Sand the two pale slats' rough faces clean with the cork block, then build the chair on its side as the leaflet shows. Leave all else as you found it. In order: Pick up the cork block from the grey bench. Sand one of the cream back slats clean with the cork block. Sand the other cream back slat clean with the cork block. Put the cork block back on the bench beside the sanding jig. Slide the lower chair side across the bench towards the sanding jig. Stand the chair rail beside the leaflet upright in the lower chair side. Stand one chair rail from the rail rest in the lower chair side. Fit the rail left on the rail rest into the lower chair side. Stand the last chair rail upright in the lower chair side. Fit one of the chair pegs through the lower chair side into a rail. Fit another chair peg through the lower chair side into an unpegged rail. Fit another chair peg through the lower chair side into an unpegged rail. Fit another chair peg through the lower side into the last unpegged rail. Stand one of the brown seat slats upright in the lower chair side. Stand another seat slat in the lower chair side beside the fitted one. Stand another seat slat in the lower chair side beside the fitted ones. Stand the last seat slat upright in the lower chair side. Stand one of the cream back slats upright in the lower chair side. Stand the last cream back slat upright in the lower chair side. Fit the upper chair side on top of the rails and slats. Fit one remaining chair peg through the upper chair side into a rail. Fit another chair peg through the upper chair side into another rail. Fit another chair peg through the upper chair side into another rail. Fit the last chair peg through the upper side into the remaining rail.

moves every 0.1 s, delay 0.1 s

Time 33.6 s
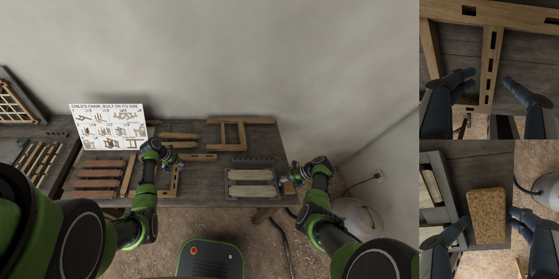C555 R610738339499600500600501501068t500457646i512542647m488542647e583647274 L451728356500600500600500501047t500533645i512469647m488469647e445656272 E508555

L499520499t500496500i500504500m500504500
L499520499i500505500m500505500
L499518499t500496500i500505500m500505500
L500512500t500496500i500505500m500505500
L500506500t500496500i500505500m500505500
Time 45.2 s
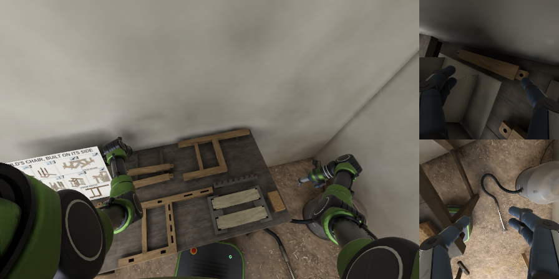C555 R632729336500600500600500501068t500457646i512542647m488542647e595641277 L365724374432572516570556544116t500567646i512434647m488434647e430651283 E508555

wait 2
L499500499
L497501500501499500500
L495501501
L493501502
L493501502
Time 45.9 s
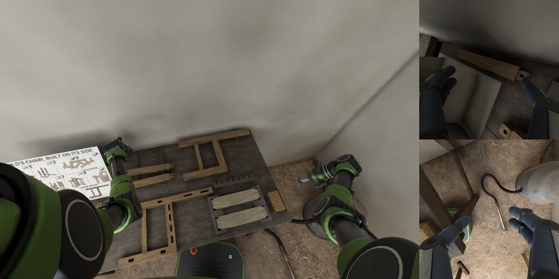C555 R632729336500600500600500501068t500457646i512542647m488542647e595641277 L364724374432571516569556545116t500567646i512434647m488434647e430651284 E508555

L493502501
L494502501
L494502501
L496503501
L497504500
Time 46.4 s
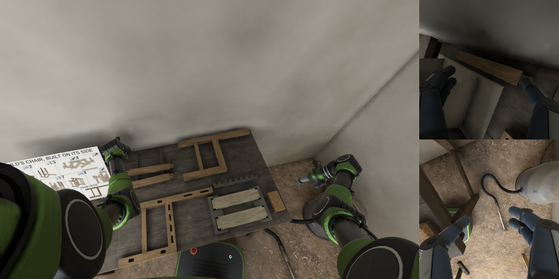C555 R632729336500600500600500501068t500457646i512542647m488542647e595641277 L361725375432571516569556546116t500567646i512434647m488434647e428650286 E508555

L499506499
L499505499
L500504499
L500504499
L500499499
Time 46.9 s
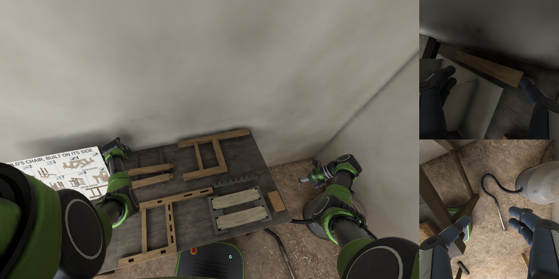C555 R632729336500600500600500501068t500457646i512542647m488542647e595641277 L361727375432571516569556546115t500566646i512434647m488434647e427649287 E508555

hold
Lt500502499
Lt500502499
hold
hold
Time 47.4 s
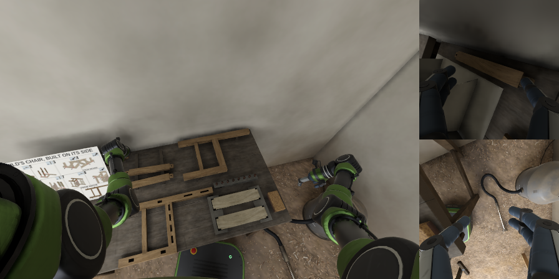C555 R632729336500600500600500501068t500457646i512542647m488542647e595641277 L361727375432571516569556546116t500567645i512434647m488434647e427649287 E508555

L500500499
L500501499
L500502499
hold
Lt500502500
hold
L500502499
L501502498t500503499
L502502497
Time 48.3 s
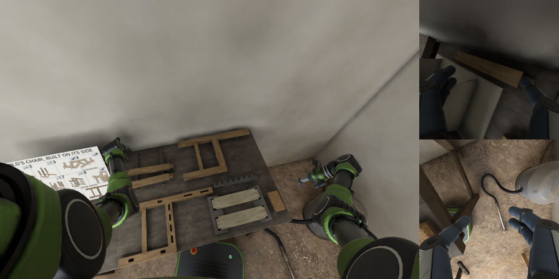C555 R632729336500600500600500501068t500457646i512542647m488542647e595641277 L361727376432571517569556546115t500566646i512434647m488434647e427649287 E508555

L503502497t500504499
L505502496
L507502495
L509502494t500505499
L510502494
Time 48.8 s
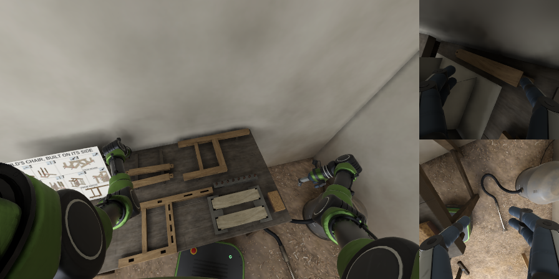C555 R632729336500600500600500501068t500457646i512542647m488542647e595641277 L363727375432571517569556546114t500566646i512434647m488434647e429650285 E508555

L511503494t500506498
L511503493
L513503492
L515502492t500506498
L514502492
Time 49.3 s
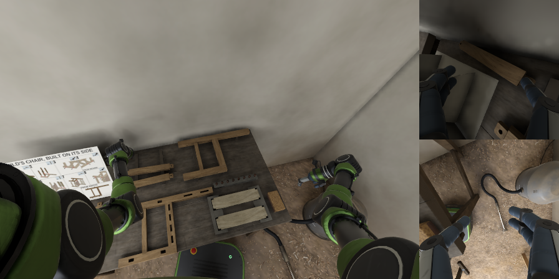C555 R632729336500600500600500501068t500457646i512542647m488542647e595641277 L367727373432571517569555546115t500566646i512434647m488434647e432652282 E508555

Lt500506498
hold
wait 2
L502496498
L502488498
L501481498
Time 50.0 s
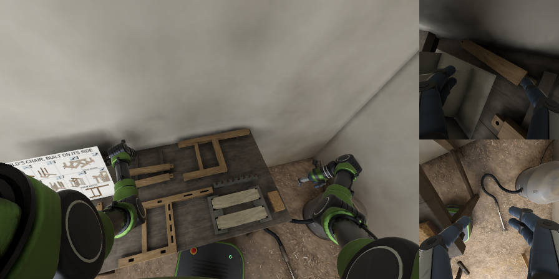C555 R632729336500600500600500501068t500457646i512542647m488542647e595641277 L370727371432571516569556546119t500570645i512434647m488434647e433653280 E508555

L500478499t500498500
L499484499t500496501
Lt500496501
hold
hold
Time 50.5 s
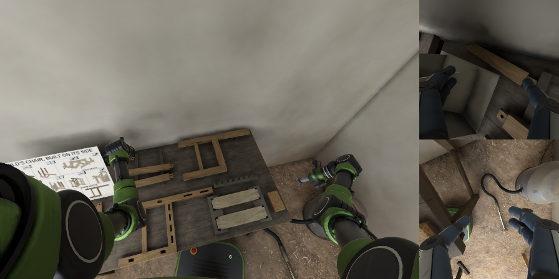C555 R632729336500600500600500501068t500457646i512542647m488542647e595641277 L370721371432571516569556546117t500568645i512434647m488434647e434654278 E508555

hold
hold
L501502499
L501504500
L501506500
L501506500
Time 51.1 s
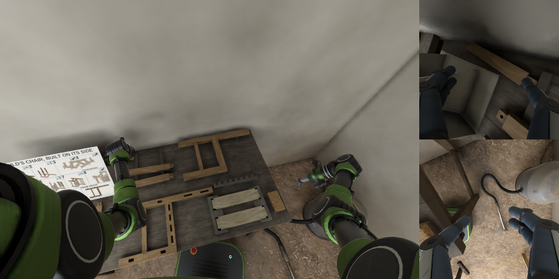C555 R632729336500600500600500501068t500457646i512542647m488542647e595641277 L370722371432571516569556546117t500568645i512434647m488434647e434654279 E508555

L501506500501500500500
L501506500
L501507500
L501507500
L500507500
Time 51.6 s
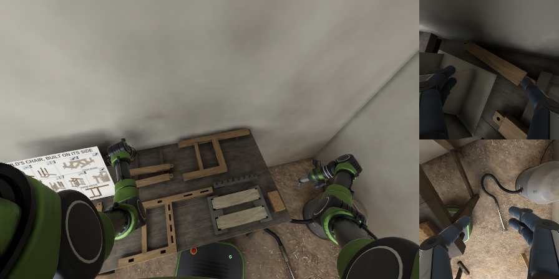C555 R632729336500600500600500501068t500457646i512542647m488542647e595641277 L371725372432571517569556546117t500568645i512434647m488434647e434653279 E508555

L500507500
L500506499
L500505499
L500504499
L500499499
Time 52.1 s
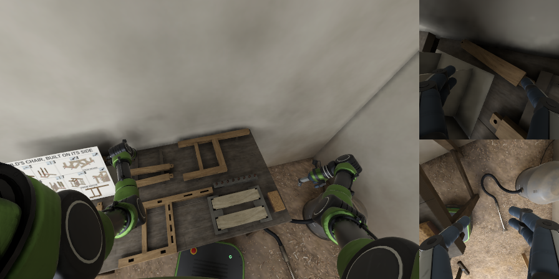C555 R632729336500600500600500501068t500457646i512542647m488542647e595641277 L371727372432571517569556546115t500566645i512434647m488434647e433653280 E508555

Lt500501500
L499499499
hold
hold
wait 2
L500500499
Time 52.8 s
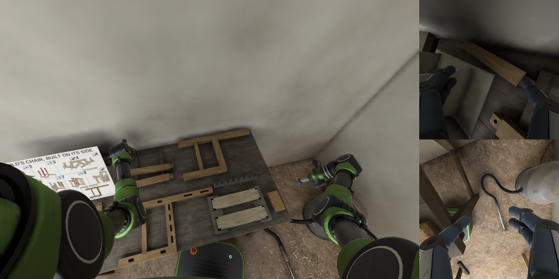C555 R632729336500600500600500501068t500457646i512542647m488542647e595641277 L371727372432571517569556546116t500567645i512434647m488434647e433653280 E508555

L500501499
hold
L500502499500499500500
L499502498t500501500
L499502497
L499501495
L500502494
L500501493t500502500
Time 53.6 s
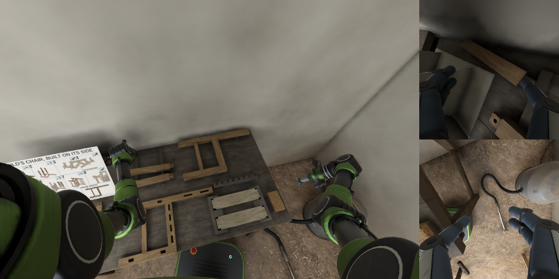C555 R632729336500600500600500501068t500457646i512542647m488542647e595641277 L371727371432571516569555547115t500566646i512434647m488434647e434653279 E508555

L500501493
L500501493
L500502493
hold
L500502496
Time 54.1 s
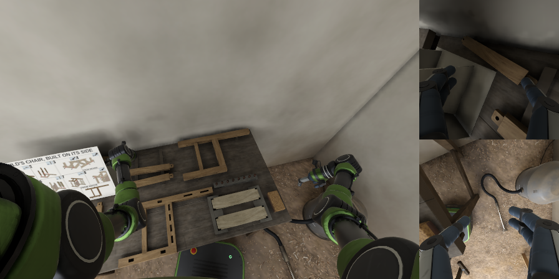C555 R632729336500600500600500501068t500457646i512542647m488542647e595641277 L371727369432571516569555547116t500567646i512434647m488434647e434654278 E508555

Lt500501499
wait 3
L500494497
L500487497
L500480499
L500478500t500499500
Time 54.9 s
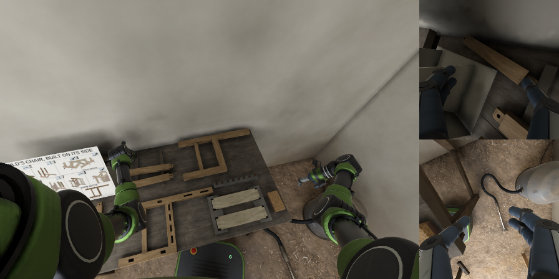C555 R632729336500600500600500501068t500457646i512542647m488542647e595641277 L371725368432571516569555547117t500568645i512434647m488434647e435654276 E508555

L500484500
hold
hold
hold
R494496501504494497500 L514484502
